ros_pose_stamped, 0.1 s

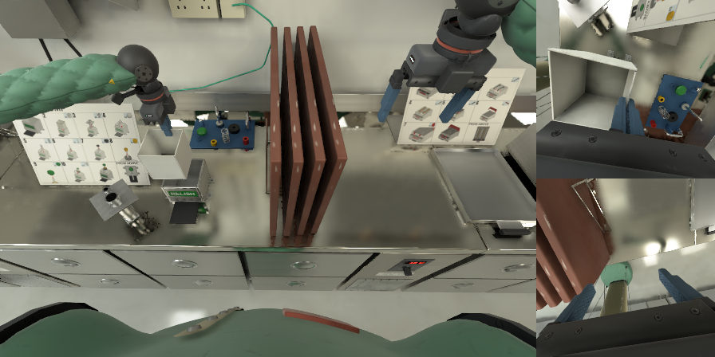R 508 -269 1346, 0 0 -100, 0 -100 0, 110. L 671 318 1134, 0 0 -100, 100 1 0, 2. Base. Camera 136 2 1650, 58 1 -82, 2 -100 0
right_pose: {position: {x: 0.5077, y: -0.2686, z: 1.3459}, orientation: {x: -1.000, y: -0.001, z: 0.001, w: 0.000}}
right_gripper: {position: 0.1100}
left_pose: {position: {x: 0.6712, y: 0.3182, z: 1.1343}, orientation: {x: 0.703, y: 0.711, z: -0.001, w: 0.001}}
left_gripper: {position: 0.0024}
base: {forward: 0.0000, left: 0.0000, turn_left: 0.000}

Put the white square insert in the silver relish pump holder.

right_pose: {position: {x: 0.5074, y: -0.2685, z: 1.3461}, orientation: {x: -1.000, y: -0.001, z: 0.001, w: 0.000}}
left_pose: {position: {x: 0.6763, y: 0.3116, z: 1.1169}, orientation: {x: 0.703, y: 0.711, z: 0.001, w: -0.002}}
left_gripper: {position: 0.0004}
base: {forward: 0.0000, left: -0.0002, turn_left: 0.000}
